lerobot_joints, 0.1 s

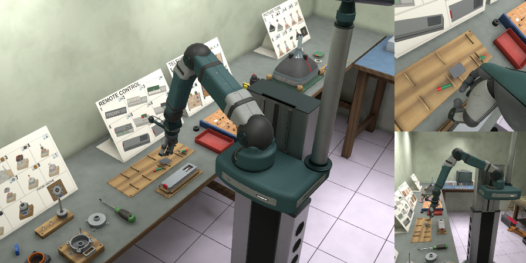R joints 104 60 97 14 64, -32 -508 81, 56 0 -83, -80 -24 -55, 8, tips 17 29 105, 18 62 107, 6 44 73. Torso joints 781. Base. Camera 1135 670 1369, -63 -53 -57, -65 76 1
{"j1.pos": 104.4, "j2.pos": 60.4, "j3.pos": 97.4, "j4.pos": 13.8, "j5.pos": 64.4, "grip.pos": 9, "thumb_x.pos": 17.3, "thumb_y.pos": 29.5, "thumb_z.pos": 105.5, "index_x.pos": 18.2, "index_y.pos": 62.3, "index_z.pos": 106.7, "middle_x.pos": 6.3, "middle_y.pos": 43.6, "middle_z.pos": 73.1, "t1.pos": 781.2, "forward.pos": 0.0, "left.pos": 0.0, "turn_left.pos": 0.0}

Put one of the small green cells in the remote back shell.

{"j1.pos": 103.6, "j2.pos": 60.2, "j3.pos": 100.6, "j4.pos": 1.1, "j5.pos": 44.4, "grip.pos": 11, "thumb_x.pos": 17.4, "thumb_y.pos": 28.7, "thumb_z.pos": 106.3, "index_x.pos": 17.5, "index_y.pos": 65.4, "index_z.pos": 107.2, "middle_x.pos": 6.3, "middle_y.pos": 43.6, "middle_z.pos": 74.1, "t1.pos": 781.2, "forward.pos": 0.0, "left.pos": 0.0, "turn_left.pos": 0.0}
